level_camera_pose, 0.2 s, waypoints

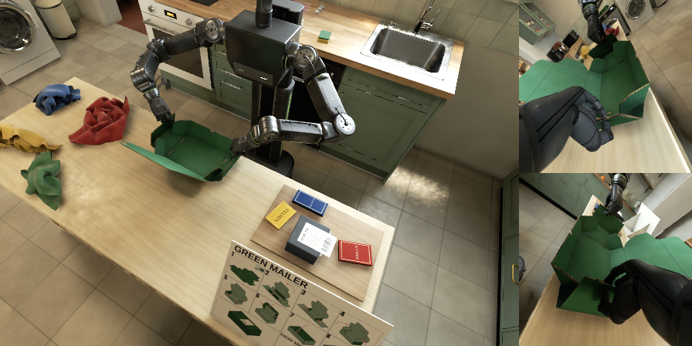R -354 849 875, 3 100 -4, 63 -5 -78, 0, tips 13 34 90, 18 47 91, 5 38 53, -9 36 47, -18 35 42. L -38 848 706, -5 100 0, 99 5 -12, 0, tips 13 -32 91, 16 -45 89, 5 -39 51, -9 -36 47, -18 -35 43. Base. Camera 1769, 4 81 59, 100 -5 0
R411712469503600496563495422000t500500500i500500500m500500500r500500500l500500500 L490712426495600500599505488000t500500500i500500500m500500500r500500500l500500500 B500500500

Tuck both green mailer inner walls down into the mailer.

R412713469504600496563494422000t506514490i500490493m500499500r500499500 L490712427495600501599505488000t506483488i501508495m500501501l501501501
